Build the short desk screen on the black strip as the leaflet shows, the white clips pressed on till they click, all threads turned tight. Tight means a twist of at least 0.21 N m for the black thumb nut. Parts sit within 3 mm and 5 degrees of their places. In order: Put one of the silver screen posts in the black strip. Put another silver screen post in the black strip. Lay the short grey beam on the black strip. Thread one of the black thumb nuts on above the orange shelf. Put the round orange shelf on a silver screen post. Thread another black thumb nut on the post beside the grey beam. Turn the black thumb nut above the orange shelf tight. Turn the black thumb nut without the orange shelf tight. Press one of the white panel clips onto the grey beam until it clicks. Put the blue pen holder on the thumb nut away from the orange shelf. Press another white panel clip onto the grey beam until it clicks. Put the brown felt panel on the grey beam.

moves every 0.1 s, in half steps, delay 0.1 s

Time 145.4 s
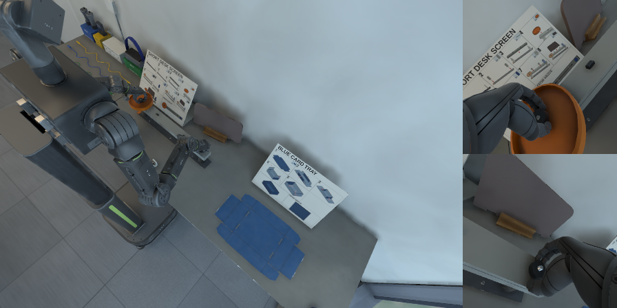C560 R492778408501600500579500562034t512516604i520562605m506563605r492534554l482533549e452719324 L397777487501600498430499428021t514477603i519446604m505442604r492466553l482467548e314712442

L492500507501360503500t498509501i501490502m500495502r500500502e629564379
L491500504500362504500t497510501i501490501m500495501e633544419
L495502502500364504500m500496501r500500501e641528448
L497500501501364503500t500501500i500497500m500497501e674516440
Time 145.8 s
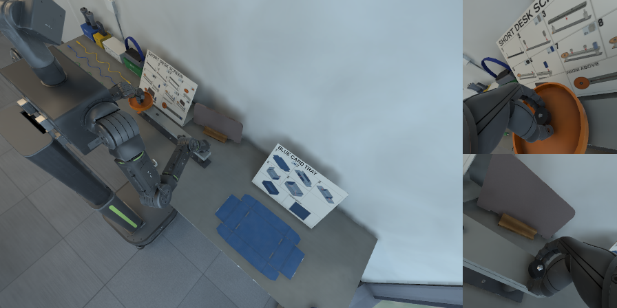C560 R492778408500600500578500563034t513516604i520562605m506563605r492534555l482533550e453719323 L396777488501600499502499400036t512485605i520436605m505437605r492466555l482467550e333725420

Rt500503500m500499500 L497502496501392503500t500498500e667502441
Rt501512498i500495499m500495499r500500499l500500499 L499502493499434502500i499502500
Rt500499500i500500501m500500501r500499500l500500501 L498502490498472504500
Rm500501501l500500501 Lm500501500
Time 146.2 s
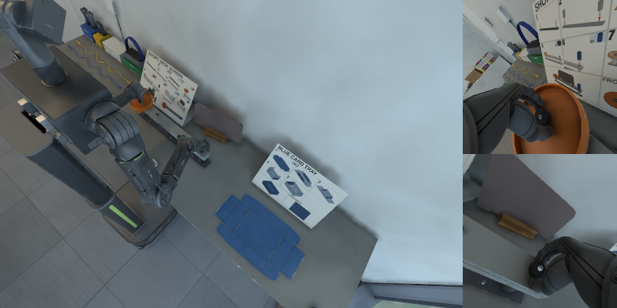C560 R493778408500600500578500563027t513521604i520560605m506561604r492534555l482533549e453719323 L396776488502600500555499417036t512484605i520436605m505435606r492466555l482467550e358726411

Rt499494501i500503501r500500501 Li500501500
Rt500498501 Li500501500m500502500
Ri500502500
Lm500502500
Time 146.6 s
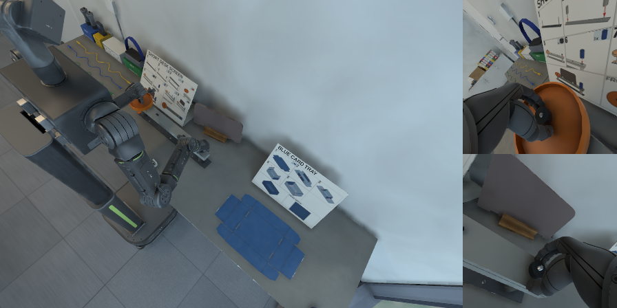C560 R492778408500600500578500563034t512515605i520562606m506562605r492534556l482533550e453719323 L396777488501600499557499418035t512484605i520437605m506436605r492466555l482467550e360726410

R500500500
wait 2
Rt500503499i500499499m500499499 Lt500499500i501501500m500501500
Rt500507500i500494500m500495500 Lt500495500i500505500m500505500
Rt500506500i500495500
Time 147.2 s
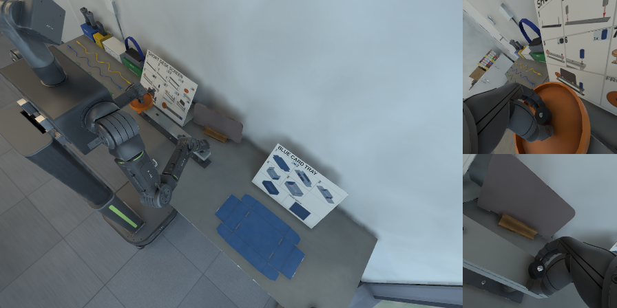C560 R493778408500600500578500563032t513517605i520562605m506562605r492534556l482533550e453719323 L396777488500600499557499418033t512483605i520438605m505438605r492466555l482467550e360726410

Rt500505500i500495500m500495500 Lt500495500i500506500m500505500
Rt500506500i500499500m499500500 Lt500498500i500506500m500501500
Rt501516495i499492498m499493497r500500499l500500499 L498502499t502485496i499507498m499507497r500500499l500500499
Rt503530488i498485495m499485494r500500497l500500498 L498502499500504500500t504470488i498514495m499514494r500500497l500500498
Rt505539479i497478492m499479490 L500502500500520500500t505460479i497520492m499520490e465504511
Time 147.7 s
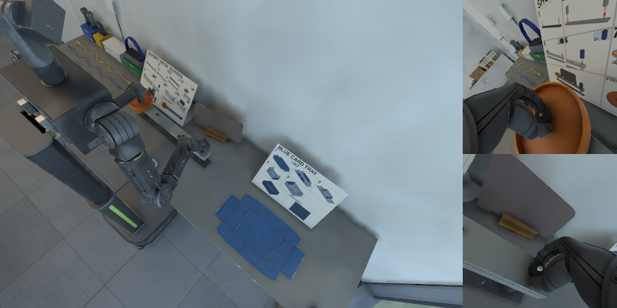C560 R493778408500600500578500563024t512522605i520559606m505559605r492534555l482533550e453719323 L396777488500600500557499418025t512480605i520443606m505442605r492466555l482467550e360726410

R500500500501506498500r500500498l501500498 L498500499500542500500m500519491r500500498l501500498e426506525
R500500500501534498500t506538480i498478492r500500498l501500498 L497500501500578500500i498521492m500520491r500500498l501500498e378502541
R500500500500564500500r500500498 L497502501501610498500t506462480r500500498
R500500500500588500500m503482492r500500498l500500498e410540575 L500502500499634497500r500500498l500500498
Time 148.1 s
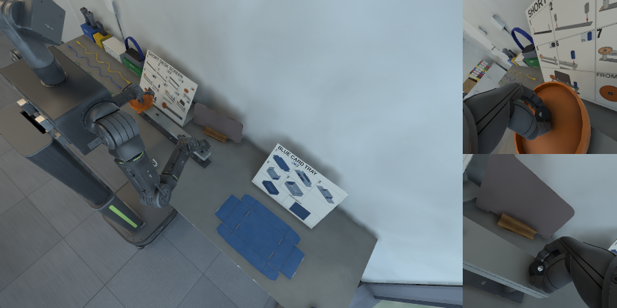C560 R493778408500600500581500559020t511524604i520558605m501556604r492534552l483533548e451720324 L396777488500600500539500408022t512478604i520443605m507443605r492466552l483467547e350727413

R499500502498598499500 L500500500499644497500t506464482i496517494m496518492r500500498l500500498
R499500502498602499500t511537480r500500498l500500498 L503500499501646498500t506467485i496515495m496516493r500500498
R500500500498596499500 L504500497501646498500t506470488i497514496m497515494r500500498l500499498
R499500497498570499500t516537479m499479490r499500498l500500498 L504500497501646498500t506471488i498513496m499513495r500499498
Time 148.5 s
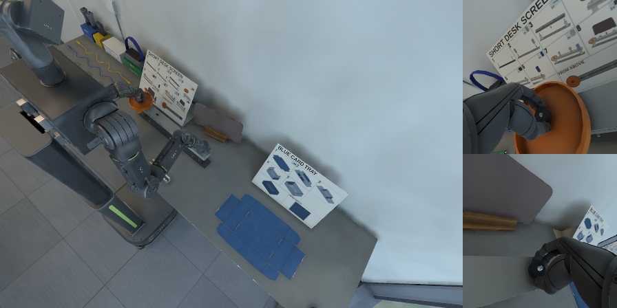C560 R493778409500600501599500512018t504525603i523554605m505557605r492534550l482533546e437726337 L396777488500600500462500408022t511478604i520444605m505444605r492466550l482467545e324721426

L503502495499644497500
Rt521535481i494482492m500476489r500501499l500501499 L498502495498636499500t505471488i499512496m500511495l500499499
Ri493480491r500501499l500501499 L493502501500626500500t503470488m501512495r499499499e517400639
L490502506500624500500t501467486i499510497m501514494
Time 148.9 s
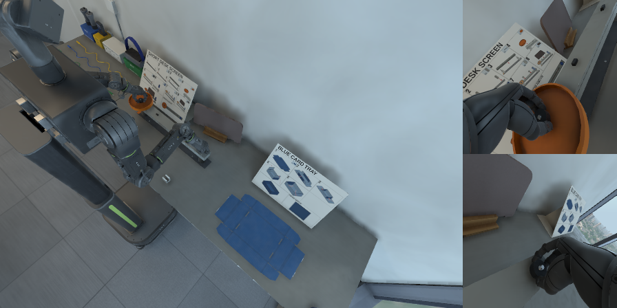C560 R492778409501600500598499482015t502528602i524554605m501557605r492534548l482534544e432727347 L397777487500600499406499467020t516478604i519448604m504445604r492466548l482465543e312703456

Rt520535480i494477490m498480490r500501499l500501499 L496500504499630497500t500463481i498513495m500517492r500499499
Rt519537479m497482491 L498500504498640495500t499462480i498515494m500519491r500499500
L501500503498646495500t496464481i498517494
Ri493475489m499484492r499501500 L502500501497618496500t494466483m501518492e588508534
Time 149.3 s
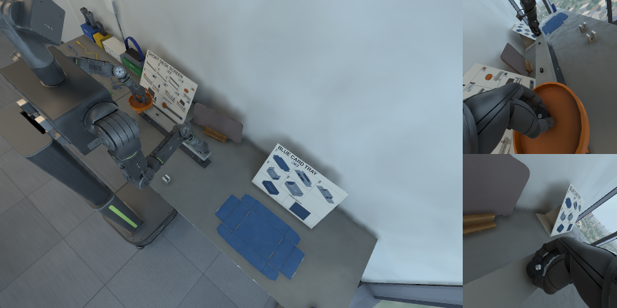C560 R493778408501600500598499481016t507526603i524556605m505554604r492535547l482535543e431727346 L396777487499600500408499539017t521475603i520445604m503444604r492464547l482465543e320696468

L501498498498574499500t491468484i497516495m500517493
Rt518537478i494475489 L500500500498532499500t490470486i497513496m500515494
Ri500477491m500485492 Lt488475489i497510497m500512495
Rt518537478m501488494 Lt488479492i498508498m500511496
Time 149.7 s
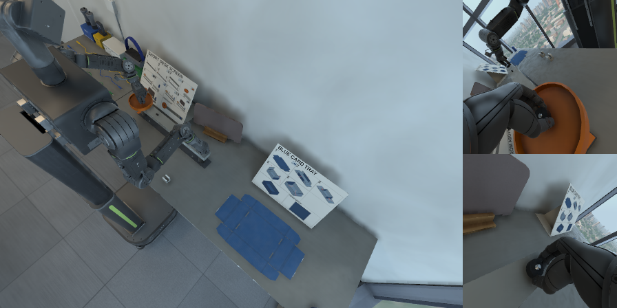C560 R493778407501600499598499481016t508526603i515557605m504551603r491536547l482535543e431727346 L396777488500600500439501579018t520476604i521445605m505444605r492464547l482465543e331697473

Lt488482493i498506498m500509496
Rt513527487i499482494m500492496 Lt493488496i499504499m501507498
Rt503508498i498494499m500498499 Lt499496499i500501500m500502499
Rt499499500i499500500m500501500 Lt502500500i500499500m499500500
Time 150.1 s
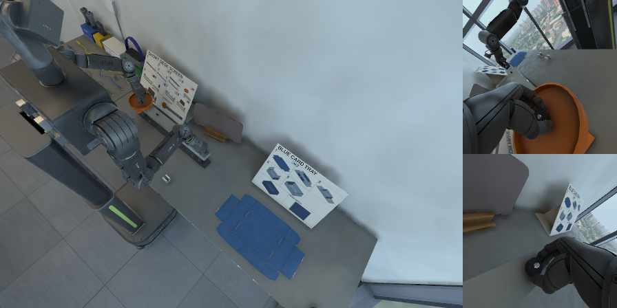C560 R492778407501600499598499481016t510526603i519558605m505551603r491536547l482535543e431727346 L395777487501600499440501580021t516477604i520445605m504443605r492464547l482465543e331697473

R501498512t500498500i499501500m500501500 Lt501500500i500499500m500499500
Rt501498500i499502500m500501500 Lt500501500i500498500m500498500
Rt502498500i499502500m500502500 L502502501t499502500i500498500m500497500
R501498507502490501500t502493500i500506500m500507500r500500501l500500501 L502502501500490500500t498507500i500494500m500494500r500500501l500500501
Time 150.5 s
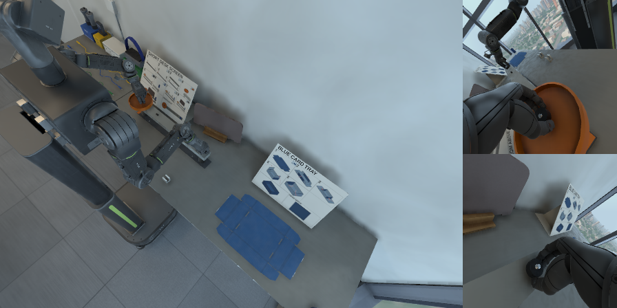C560 R492778407500600499598499481021t508523603i518560605m504553604r491536547l482535543e431727346 L396777488501600499440501580024t518479604i520443605m504441605r492464547l482465543e331697473

R501498507502454501500t504491501i502507500m501509501l500499503e530494450 L500502500500456500500t495507500i500494500m501495500l500501503
R501498503500416500500t504493501i502504500m502508501r500498505 L498502499500418500500t494507500i500497500m501496500r500502505l501503504
R499498497500388500500t502498501i502499500r500499503l501498504 L497502496500392500500t493506500i500499500m501497500r500501503l500501503
R498498495500386500500i501497500m501500500r501498503l500500503 L497502496502380501500t494505500i499499500r500502503
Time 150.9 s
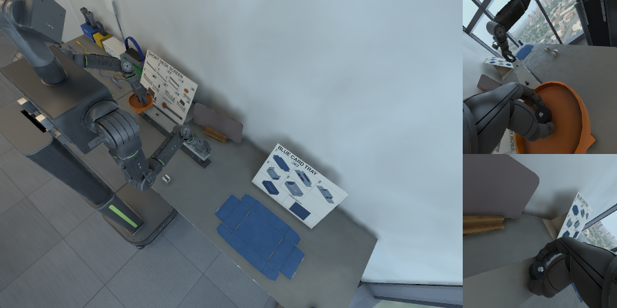C560 R493778409500600500600500501037t512515604i519567605m505563605r491535549l481534545e435726341 L396777488500600499425501566033t515483604i520438605m505436605r492465549l482466545e326697471

R498498495502418501500t500502500i501496500m500498500r501499503 L497504496499378502500r500501503l500500501
R499498497502456501500l500500501 L502502496498378499500t501496500i499501500m500501500r500500504l501501503e444514451
Rr500500503l501499502 L504502496499378497500t503481497i499508499m499508499r500499501l501500502
L504502500502376496500t505467490i499514497m499515496r500499498l500499499
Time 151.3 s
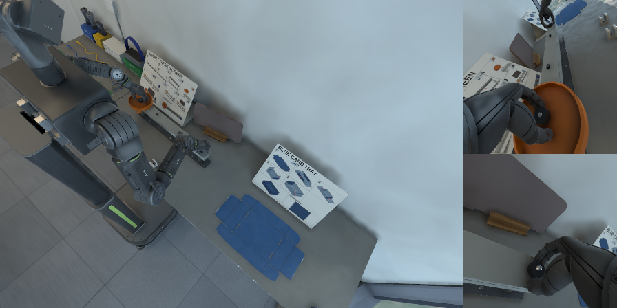C560 R493778408500600500587500550034t512516604i520563606m506563605r492533553l481534548e447722326 L396777487499600499400499504037t510487604i520439605m506434604r492467554l482467548e315695467

L500500504503374499500t505464485i498517495m499518494l501500498e497604351
L497500505503382499500t505475491i499509497m500509497r500500498l501500498
L495500506504414500500t505481495i499506499m500506499r500500498l501500498
R503502499 Lt504491498i500502500m500502500r500500498
